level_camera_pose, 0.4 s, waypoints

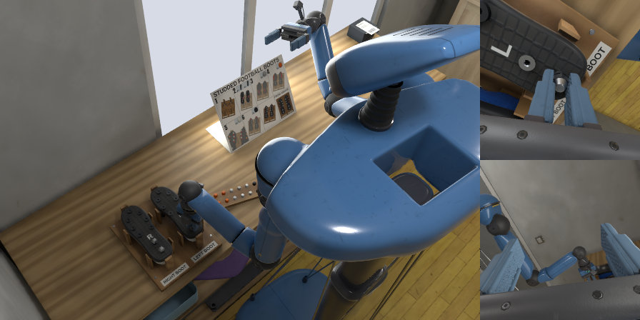R 172 943 1241, -64 -13 -76, -76 24 60, 94. L -118 1455 825, 0 100 0, 88 0 -48, 17. Base. Camera 2388, 3 79 61, 100 -4 0
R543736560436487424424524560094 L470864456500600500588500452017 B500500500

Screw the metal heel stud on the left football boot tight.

L470864456500600500521500402012
